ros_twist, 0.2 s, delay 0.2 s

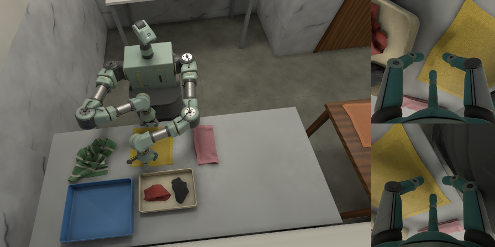R 287 -45 859, 0 0 -100, -46 89 0, 44, tips 0 -30 147, 26 15 147, -26 15 147. L 539 -58 859, 8 0 -100, -54 -84 -4, 44, tips 0 30 147, 26 -15 147, -26 -15 147. Base. Camera 953 177 2029, -48 -1 -88, 9 99 -5

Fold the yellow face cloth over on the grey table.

right_twist: {linear: {x: 0.000, y: -0.003, z: -0.047}, angular: {x: 0.00, y: 0.00, z: 0.00}}
right_gripper: {position: 0.044}
right_thumb: {thumb_x: 0.000, thumb_y: 0.000, thumb_z: 0.000}
right_index: {index_x: 0.000, index_y: 0.000, index_z: 0.000}
right_middle: {middle_x: 0.000, middle_y: 0.000, middle_z: 0.000}
left_twist: {linear: {x: -0.002, y: 0.001, z: -0.038}, angular: {x: -0.03, y: -0.24, z: 0.00}}
left_gripper: {position: 0.044}
left_thumb: {thumb_x: 0.000, thumb_y: 0.000, thumb_z: 0.000}
left_index: {index_x: 0.000, index_y: 0.000, index_z: 0.000}
left_middle: {middle_x: 0.000, middle_y: 0.000, middle_z: 0.000}
cmd_vel: {linear: {x: 0.000, y: 0.000}, angular: {z: 0.00}}
